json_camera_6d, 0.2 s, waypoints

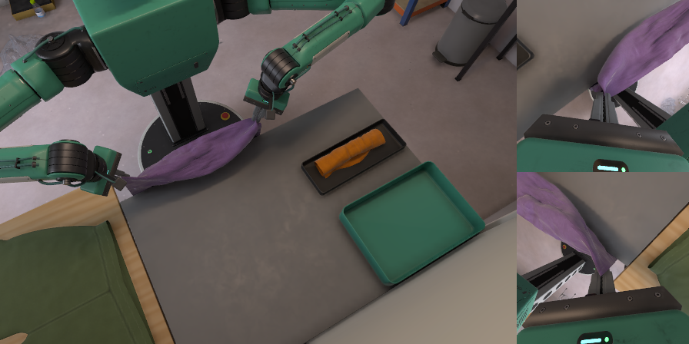R -361 15 928, 18 18 97, -28 95 -13, 2. L -4 -160 1004, -27 42 87, -93 -34 -13, 2. Base. Camera 1767, -2 -42 -91
{"right": {"position": [-0.361, 0.015, 0.928], "rotation": [0.943, 0.246, -0.224, -0.279, 0.952, -0.129], "gripper": 0.002}, "left": {"position": [-0.004, -0.160, 1.004], "rotation": [-0.243, 0.843, -0.480, -0.931, -0.341, -0.127], "gripper": 0.002}, "base": [0.000, 0.000, 0.000]}

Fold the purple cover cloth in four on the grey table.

{"right": {"position": [-0.337, 0.066, 0.932], "rotation": [0.944, 0.211, -0.252, -0.271, 0.935, -0.231], "gripper": 0.000}, "left": {"position": [0.021, -0.110, 1.009], "rotation": [-0.262, 0.815, -0.517, -0.947, -0.321, -0.027], "gripper": 0.004}, "base": [0.000, 0.000, 0.000]}
